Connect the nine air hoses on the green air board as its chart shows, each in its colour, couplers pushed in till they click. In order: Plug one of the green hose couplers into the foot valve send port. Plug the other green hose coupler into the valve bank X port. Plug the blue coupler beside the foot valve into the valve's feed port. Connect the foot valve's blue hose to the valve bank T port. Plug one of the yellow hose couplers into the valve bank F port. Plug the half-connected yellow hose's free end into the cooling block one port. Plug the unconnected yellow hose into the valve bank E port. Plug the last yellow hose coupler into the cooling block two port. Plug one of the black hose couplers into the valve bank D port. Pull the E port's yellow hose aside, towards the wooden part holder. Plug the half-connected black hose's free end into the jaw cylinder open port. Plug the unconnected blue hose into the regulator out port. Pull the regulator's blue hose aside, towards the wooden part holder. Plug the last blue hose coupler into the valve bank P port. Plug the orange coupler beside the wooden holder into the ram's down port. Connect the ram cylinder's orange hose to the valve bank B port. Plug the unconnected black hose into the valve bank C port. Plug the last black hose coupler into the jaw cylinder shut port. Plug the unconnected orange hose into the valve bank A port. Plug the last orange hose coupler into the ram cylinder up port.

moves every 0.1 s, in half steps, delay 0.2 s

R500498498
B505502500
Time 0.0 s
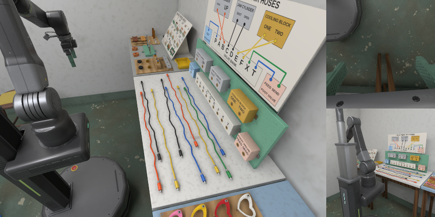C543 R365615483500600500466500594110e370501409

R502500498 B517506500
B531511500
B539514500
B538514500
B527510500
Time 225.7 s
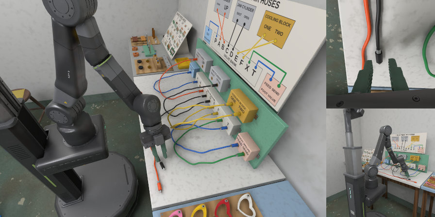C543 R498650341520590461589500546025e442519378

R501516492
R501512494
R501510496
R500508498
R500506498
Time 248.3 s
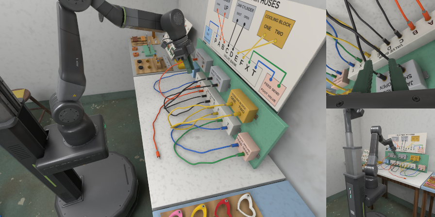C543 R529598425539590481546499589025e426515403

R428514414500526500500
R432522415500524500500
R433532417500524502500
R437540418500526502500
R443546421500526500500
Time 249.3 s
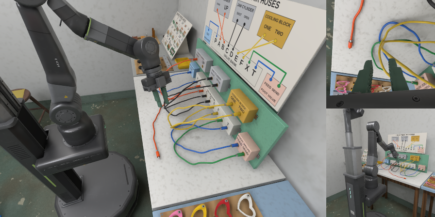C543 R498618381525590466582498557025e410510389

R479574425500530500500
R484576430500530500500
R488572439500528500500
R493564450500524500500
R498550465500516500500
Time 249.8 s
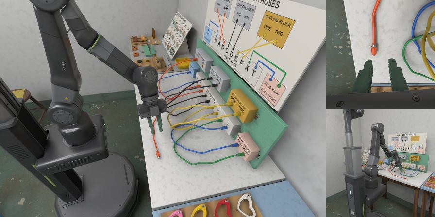C543 R492638361515590460595499532025e427514389

R500532480498510500500
R499514492
hold
hold
hold
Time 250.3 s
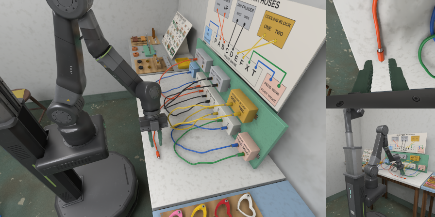C543 R492646356511590458597499523025e436517388

hold
R501512492
R505526485500500502500
R505530485
R502526486
R502522490
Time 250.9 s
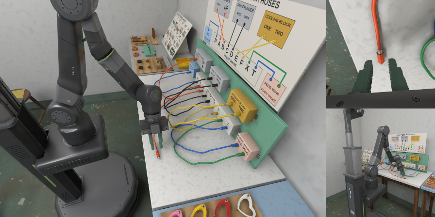C543 R493650354510590458597500523025e441519387

R501516492
R499512494
R499510496
R498508498
R500506498
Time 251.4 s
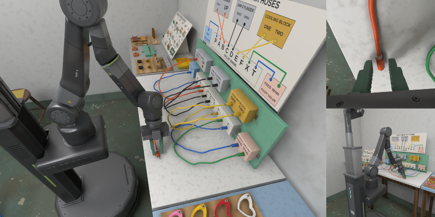C543 R493655351510590458597500523025e446521385

hold
R498500500
R498498500500500500475
hold
hold
hold
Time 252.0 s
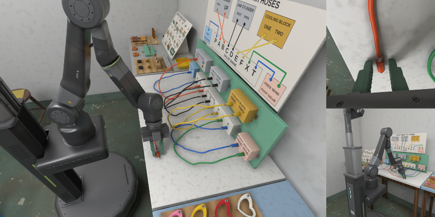C543 R494656351510590458597500524025e447522385

hold
hold
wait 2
R497478506502496500500
R496454513502490500500
R493434529502482500500
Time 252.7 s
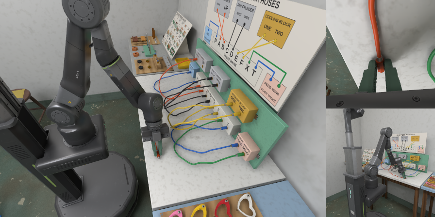C543 R494654351511590459597500525012e445521385

R494426546504472501500
R496426556504466501500
R501430563502464500500
R508434572498464500500
R513438577496464499500
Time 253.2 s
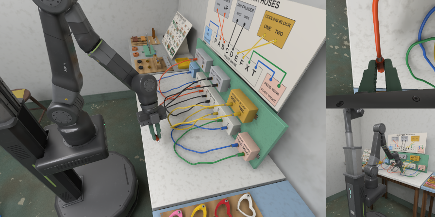C543 R493636364521591465587499549012e422512388

R518440580496464497500
R522440583496464497500
R528442586496466497500
R533446587499466496500
R540450586501468496500
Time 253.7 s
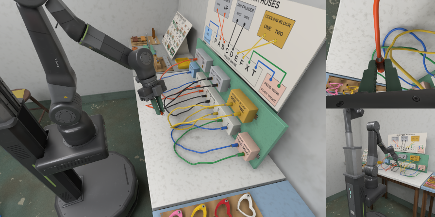C543 R498619386533589470566500575012e409510389

R546454585500468498500
R551462588500468500500
R553468589502470502500
R556476587502470502500
R560484588502470502500
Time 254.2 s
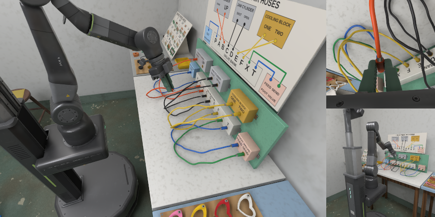C543 R511608410541589481541500591012e412510393

R559494590503470505500
R557498591503468505500
R553502591502466502500
R551506592502466502500
R544508595500464500500
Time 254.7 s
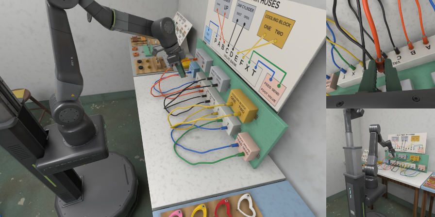C543 R527606434542591495513500599012e425515404

R541510592500464498500
R538512582503468496500
R541514568503474496500
R539512545500484498500
R534508526500492498500
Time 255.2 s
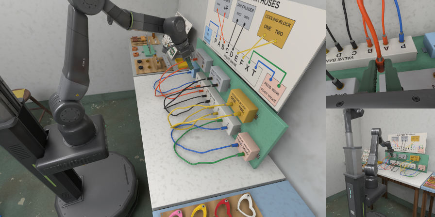C543 R539609458542590507483500598012e437522415

R519502509
hold
R498498498
hold
hold
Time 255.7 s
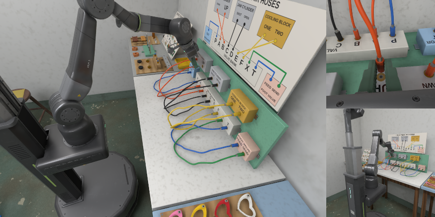C543 R543611461543590509479500598012e441525418

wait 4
R500498498
R504498499
R509498497
R509500497
R509500497
R511498498
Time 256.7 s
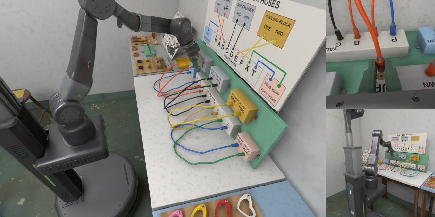C543 R545611461542590509479500598012e442526418

R510496500
R510498502
R510498502
R510498502
R508498501
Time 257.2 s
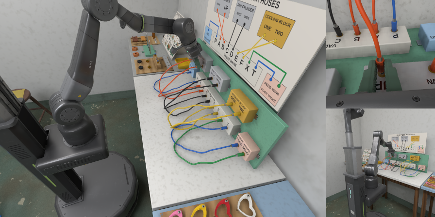C543 R548611462542590509479500598012e445527419

R512496500
R514496500
R518496501
R520498502
R524498502
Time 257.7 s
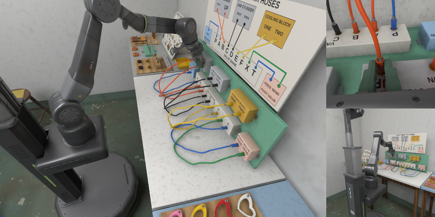C543 R549611462541591509479500598012e447529420

R520496502
R524496502
R502498498501500496500
hold
hold
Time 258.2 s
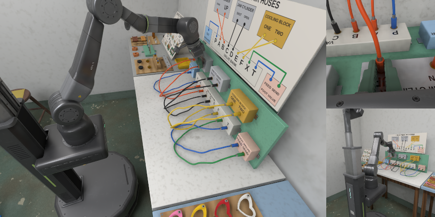C543 R551611462540591508479500598012e447530421

hold
hold
hold
R498498498500500500500
hold
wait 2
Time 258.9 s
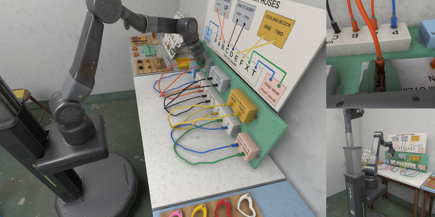C543 R551611462541591509479500598012e447529420

R498498498500500500513
hold
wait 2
R496490497500500498500
R490470496503500496500
R473452493
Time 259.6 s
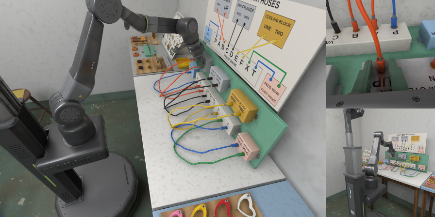C543 R551611462541591509479500598025e446529420

R449442489
R426444483500500500515
R410454480
R404468479
R410480480
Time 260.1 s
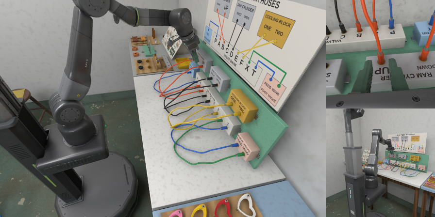C543 R538598460543590510479499598027e432519412

R422484480
R442484484
R461486489
R483492495
hold
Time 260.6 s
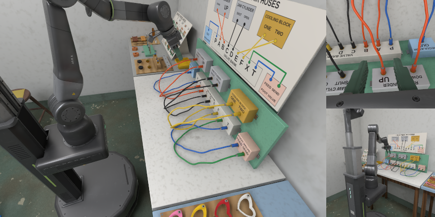C543 R518593455543590510479499598040e417513403

hold
hold
hold
hold
hold
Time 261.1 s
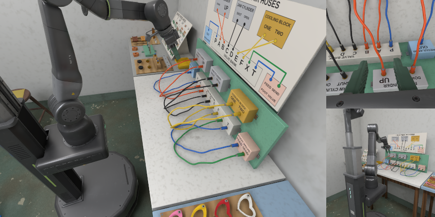C543 R517593455542590510479499598040e417513403

hold
hold
hold
hold
hold
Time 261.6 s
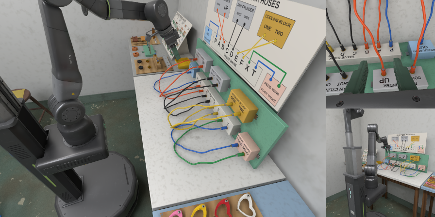C543 R517593455542590510479499598040e417513403

done
